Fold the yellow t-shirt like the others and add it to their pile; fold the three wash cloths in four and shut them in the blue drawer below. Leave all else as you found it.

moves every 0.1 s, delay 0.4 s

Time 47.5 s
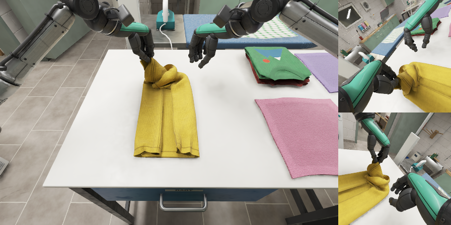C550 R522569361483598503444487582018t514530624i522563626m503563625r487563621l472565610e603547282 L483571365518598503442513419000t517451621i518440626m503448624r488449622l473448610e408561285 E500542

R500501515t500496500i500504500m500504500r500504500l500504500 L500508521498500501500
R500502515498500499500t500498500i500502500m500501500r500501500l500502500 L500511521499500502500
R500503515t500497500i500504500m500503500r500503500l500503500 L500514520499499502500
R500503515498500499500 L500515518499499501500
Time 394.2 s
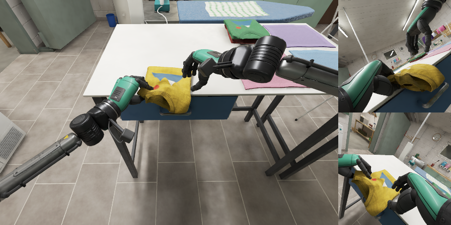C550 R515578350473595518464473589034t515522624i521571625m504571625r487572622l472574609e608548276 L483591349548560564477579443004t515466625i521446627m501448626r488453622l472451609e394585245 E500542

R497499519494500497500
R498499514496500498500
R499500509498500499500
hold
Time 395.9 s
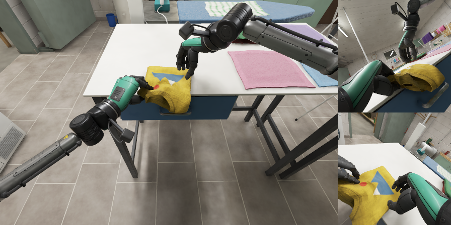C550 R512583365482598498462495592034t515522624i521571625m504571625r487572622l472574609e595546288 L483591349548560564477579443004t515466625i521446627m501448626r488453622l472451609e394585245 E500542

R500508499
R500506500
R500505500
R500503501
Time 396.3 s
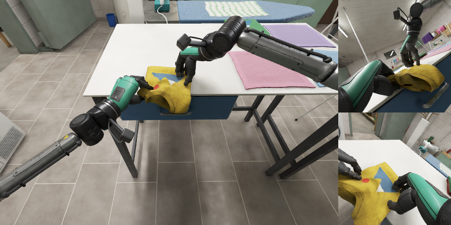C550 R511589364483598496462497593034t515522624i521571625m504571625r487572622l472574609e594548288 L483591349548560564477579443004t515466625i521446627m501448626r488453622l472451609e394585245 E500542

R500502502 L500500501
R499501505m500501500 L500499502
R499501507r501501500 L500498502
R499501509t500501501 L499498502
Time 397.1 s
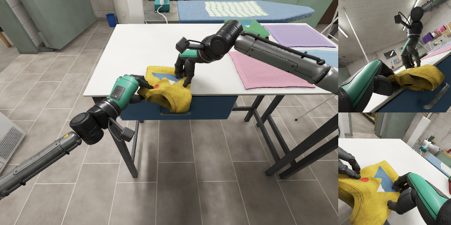C550 R511591366483598496462497592035t515521624i521571625m504571625r488571622l472574609e593550289 L483590350548560564477579443004t515466625i521446627m501448626r488453622l472451609e394585246 E500542

R499501509 L500498502
R499501507
R500501505t499501499 L500499501
hold
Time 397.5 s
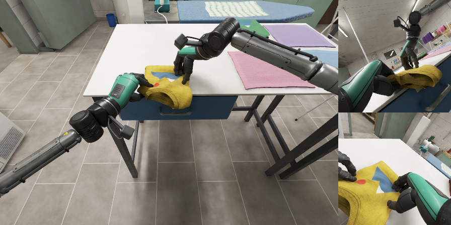C550 R510591370483598496462497592034t515522625i521571625m504571625r488572622l472574609e590550290 L483590351548560564477579443004t515466625i521446627m501448626r488453622l472451609e394584247 E500542

hold
hold
hold
Rm499502500
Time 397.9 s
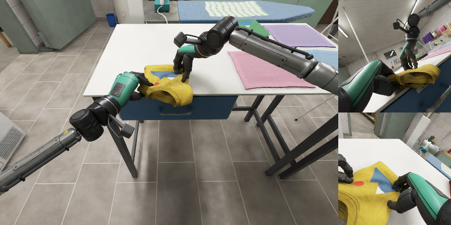C550 R510591372483598496462497592034t515522625i521571625m504571625r488573621l472574609e588550292 L483589351548560564477579443004t515466625i521446627m501448626r488453622l472451609e394583248 E500542

Rm499503500r499500500
Rt501500500
hold
Rm500502501r500500501
hold
hold
Rr501500500
hold
Rt500499500m500501500
hold
Rm501501501
hold
Rt500500501r499500500
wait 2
Rm499501500
R500500500t500498499i500503500m499504500r500503500l500503500
R500497500t500497499m499505500r500504499
R500491499501500500500e503494500
R501484498503500501500t500494500i500504500m500507500r500506500l500504500e506492499
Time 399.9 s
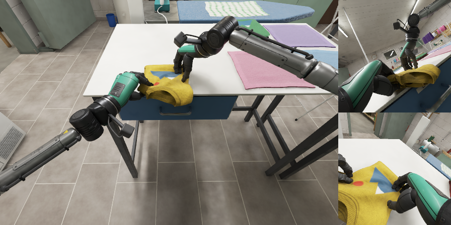C550 R510591372483598497462497593035t515522625i521571625m505572626r487572622l472574609e588550291 L483589351548560564477579443004t515466625i521446627m501448626r488453622l472451609e394583248 E500542

R501480498504500502500m500504500r500504500e508492497
R501479497504500502500t500495500i500505500m500503500r500504501l501505500
R501482496504500502500
R502487493505500502500t500497500i500504500m500502500r500503500l500504500
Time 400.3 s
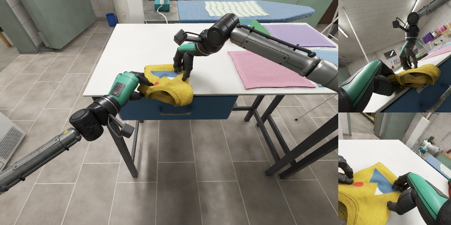C550 R510589372483598497462496592041t515519624i521574625m504576625r487576621l472577609e589548291 L483589351548560564477579443004t515466625i521446627m501448626r488453622l472451609e394583247 E500542

R502489490506500502500
R503491484508500503500t500496500i500504500m500504500r500504500l500503500
R503491480509500504500t500497500i500502500m500502500r500502500
R503492475511500505500t500496500i500504500m500504500r500504500l500503500
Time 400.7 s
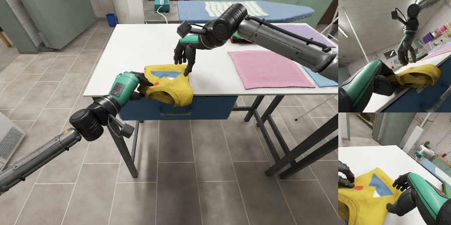C550 R511581371480598504462489592051t515514624i521579625m504580625r487581622l473582609e592546290 L483589351548560564477579443004t515466625i521446627m501448626r488453622l472451609e394583247 E500542

R503493473512500505500i500502500m500502500r500502500
R503494472512500505500t500496500i500504500m500504500r500504500l500503500
R503494472512500505500t500498500i500502500r500502500
R503496472513500506500t500496500i500504500m501504500r500504500l500504499
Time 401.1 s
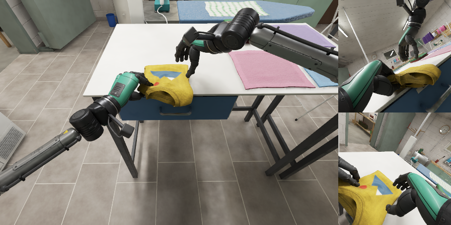C550 R512577365475596515463476590058t515510624i521583625m504583625r487584622l472586609e599547285 L483589351548560564477579443004t515466625i521446627m501448626r488453622l472451609e394583247 E500542

R503497473513500506500t500498500r500502500l500502499
R502498476512500505500t500495500i500504500m500504500r500504500l500503499
R501499479512500505500t500497500m500502500r500502500
R501503482511500504500t500496500i500503500m500503500r500503500l500503499e509508481
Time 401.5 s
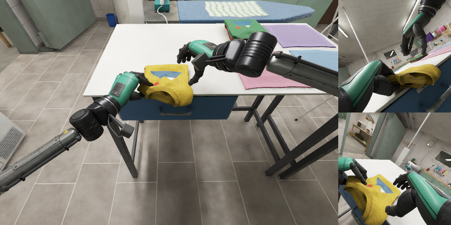C550 R513574354469589533466458584065t515507624i521587625m504587625r487588622l472590609e608550275 L483589351548560564477579443004t515466625i521446627m501448626r488453622l472451609e394583247 E500542

R501507485511500504500r500503500
R501511486511500504500t500498500i500502500m500503500l500502499
R501515486511500504500t500498500i500503500m500503500r500503500l500502499
R501517486511501504500
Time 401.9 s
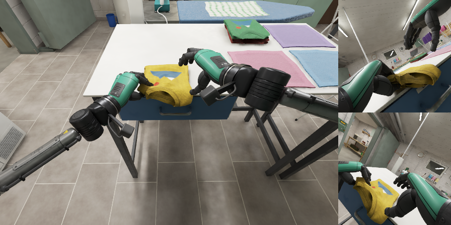C550 R513573345462579548470441575074t515502624i521591625m504591625r487591622l472593608e614555265 L483589351548560564477579443004t515466625i521446627m501448626r488453622l472451609e394583247 E500542

R501519487510501503500t500498500i500502500m500502500r500502500l500503499
R500519489510501503500
R500518491510501503500t500498500i499502500m500502500r500502500l500503498
R501516494510501503500l500502499
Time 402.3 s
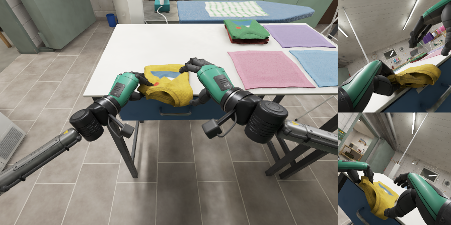C550 R514578339458569559474428565080t515499624i521594625m504595625r487595622l472594607e617560257 L483589351548560564477579443004t515466625i521446627m501448626r488453622l472451609e394583247 E500542

R500514496510501503500i500501500
R500512499509501503500
R499511500509501503500
R500509502509501502500
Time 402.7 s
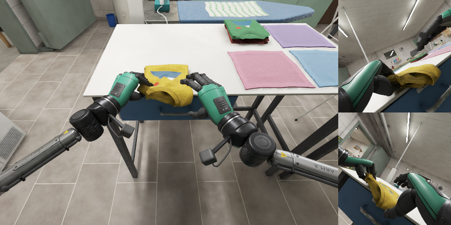C550 R514585335456558569478419554085t515497624i521597625m504597625r487597622l472597606e616569250 L483589351548560564477579443004t515466625i521446627m501448626r488453622l472451609e394583247 E500542

R499509502508501502500
R499509503508501503500
R499508503508501503500t501499500i500501500m500501500r501501500
R499507503507501502500
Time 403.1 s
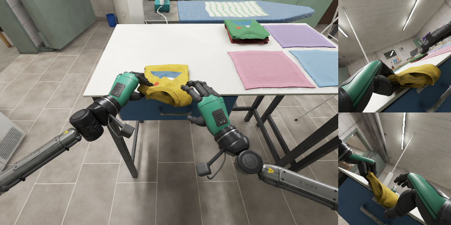C550 R514590335455547576483412544086t514497624i521597625m504597625r487598622l472598606e613576246 L483589351548560564477579443004t515466625i521446627m501448626r488453622l472451609e394583247 E500542

R499506503506501502500t500499500
R499504503504501501500
R499502502502501501500
hold
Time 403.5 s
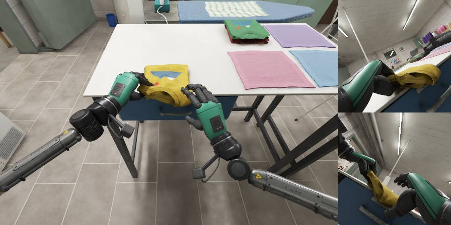C550 R513593336455536582486407534087t515496624i521598625m504598625r488598622l472598606e609580245 L483589351548560564477579443004t515466625i521446627m501448626r488453622l472451609e394583247 E500542

hold
R500500500
R500501502501500500500
R499502505502500500500
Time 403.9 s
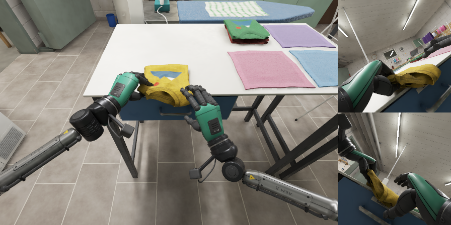C550 R513595337455531584489405529088t515495624i521598625m504598625r488598622l472598606e607583246 L483589351548560564477579443004t515466625i521446627m501448626r488453622l472451609e394583247 E500542

R497502508503500501500
R497502510
R497501512
R497500513
R497500515
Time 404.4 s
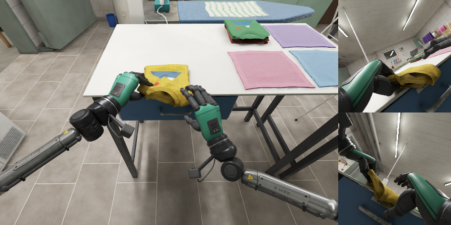C550 R513595338455530584489405528088t515495624i521598625m504598625r488598622l472598606e606583247 L483589351548560564477579443004t515466625i521446627m501448626r488453622l472451609e394583247 E500542

R497500516
R498500516
R498499514
R498499510
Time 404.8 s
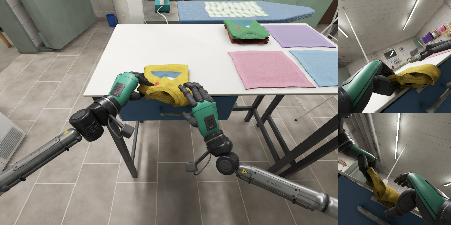C550 R511596343455528585490404526088t515495624i521598625m504598625r488598622l472598606e603585249 L483589351548560564477579443004t515466625i521446627m501448626r488453622l472451609e394583247 E500542

R499499507501500500500t500501500r500498500
R499499503t500506501i500497501m500499500l500499500
R500498501500500500500t500503500i500497500m500498500l500501500
R500496500t500505501m500499500r500498500l500498501
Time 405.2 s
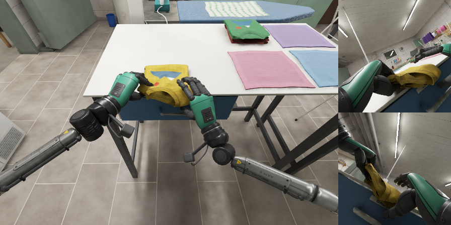C550 R510596349455528585490404526088t515495624i521598625m504598625r488598622l472598606e600586253 L483589351548560564477579443004t515466625i521446627m501448626r488453622l472451609e394583247 E500542

R500494499499500500500t500514501i500493501m500496500r500495500l500496502
R500493499t500501500i500497500m500496500r500497500l500499500
R500492499499500499500t500505500i500496500m500498500r499496500l500497501
R500492500499500499500t500495499i500502499m500498500r499498500
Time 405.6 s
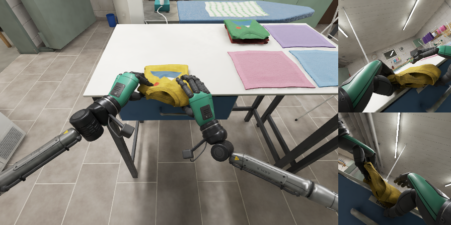C550 R510595351455527585490404525082t515499625i521596626m504597625r488597622l472598606e599586254 L483589351548560564477579443004t515466625i521446627m501448626r488453622l472451609e394583247 E500542

R500492499499500499500t500498500i500501500m500499500r500496500l500496502
R500492499499500500500t500508500i500495500m500496500r500496500l500495502
R500493500498500500500t500500499i500498500m500498500r500498500
R500494500498499499500t500500499i500497500m500495500r500498500
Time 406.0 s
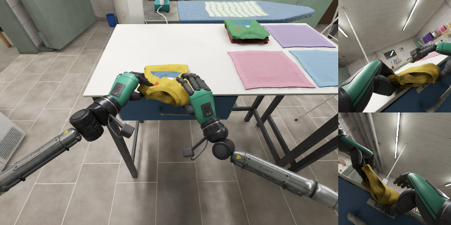C550 R510593351455529585489404527072t515505625i521591626m504593625r488593622l472595607e600586254 L483589351548560564477579443004t515466625i521446627m501448626r488453622l472451609e394583247 E500542

R501495500497499499500t500501500i500498500m500498500r500496500l500497500
R501495500497499499500t501517500i500491500m500494500r500495500l500497500
R500496500496498499500t500504500i500497500m500496500l500497500e505494503
R500496501497498499500t500501500i500497500m500495500r500498500
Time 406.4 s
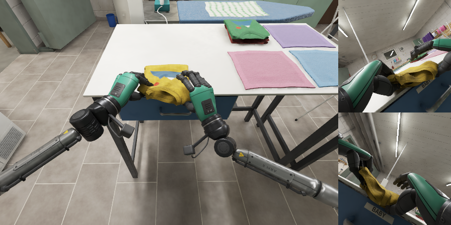C550 R510590351455531584489405529066t515508625i521588626m504591625r487588622l472589609e601585253 L483589351548560564477579443004t515466625i521446627m501448626r488453622l472451609e394583247 E500542

R500497500497498500500m500497500
Rt500499500r500499500
hold
hold
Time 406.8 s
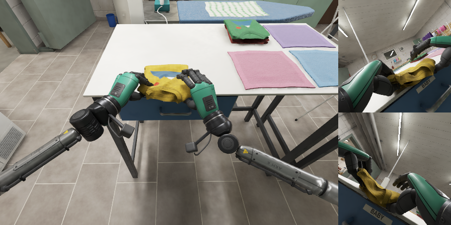C550 R510588351454535582487406533053t516516625i521583626m504585625r487584622l472586609e603583254 L483589351548560564477579443004t515466625i521446627m501448626r488453622l472451609e394583247 E500542

hold
hold
R500499500t500501500i500499500m500498500r500498500l500499500
R500499501499500499500t500504500i500498500m500499500r500494500l500494500
R500498501497500499500t501516498i500492499m500496499
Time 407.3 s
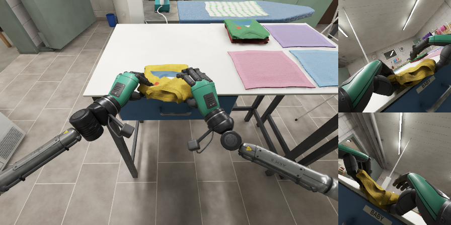C550 R510587351453537580486407535055t515512625i521582626m504582625r487583622l472585609e604582254 L483589351548560564477579443004t515466625i521446627m501448626r488453622l472451609e394583247 E500542

R500497501496499499500t500503500i500496500m500495500l500497500
R500497501496499499500t500502500i500496500m500495500r500498500l500497500
R500497501497499499500t499500500i500496500m500496500r500496500l500495500
R501498501497499499500t500502500i500498500m500499500r500495500l500495500
R501499502497499499500t501512498i500494499m500497499r500495500l500495500
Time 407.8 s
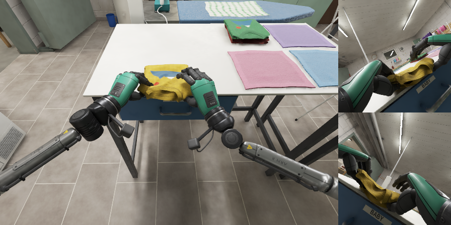C550 R510587351453540579485409538042t516521624i521577625m504579625r487577622l472579609e604582254 L483589351548560564477579443004t515466625i521446627m501448626r488453622l472451609e394583247 E500542

R500500502497499499500t500501500i500498500m500498500r500498500l501498500
R500501501497500499500t500503500i500495500m500496500r500495500l501495500
R500501501497500499500t499501501m500496501
R501501501497499499500i500495500m500496500r500495500l500495500
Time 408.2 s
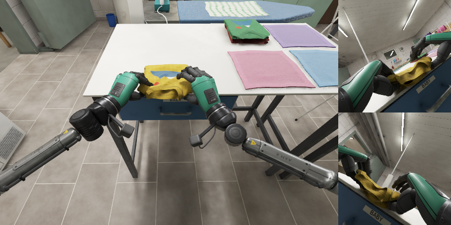C550 R510586352452544576483411542039t515521624i521574625m504575625r487573622l472574609e605580255 L483589351548560564477579443004t515466625i521446627m501448626r488453622l472451609e394583247 E500542

R501501501497499499500t500504500i500495500m500495500r500496500
R501502501496499499500t500505500i500495500m500495500r500495500l500495500
R500502501496499499500t500505500i500495500m500495500
R501502500496499499500t500504500i500495500m500495500r500495500l500495500
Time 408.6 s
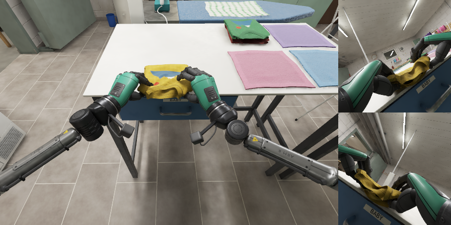C550 R510587352452548574482413545029t515526624i521568625m504570625r487567622l473569609e606579256 L483589351548560564477579443004t515466625i521446627m501448626r488453622l472451609e394583247 E500542

R501502499496499499500t500505500i500495500m500495500r500495500l500495500
R502503498496498500500t500505500i500495500m500495500r500494500l500495500
R501503498497499500500t500505500i500494500m500495500r500494500l500494500
R501501499t500506500i500494500m500495500r500494500l500494500
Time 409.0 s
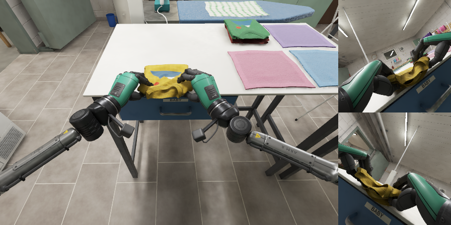C550 R510588353452553570480415549018t515530625i521562625m504564625r487562622l473564609e607577257 L483589351548560564477579443004t515466625i521446627m501448626r488453622l472451609e394583247 E500542

Rt500507499i500493499m500495500r500494500l500494500
Rt500508499i500492499m500494500r500494500l500494500
Rt500504499i500491498m500494499r500494499l500495500
Ri499496499m500493499
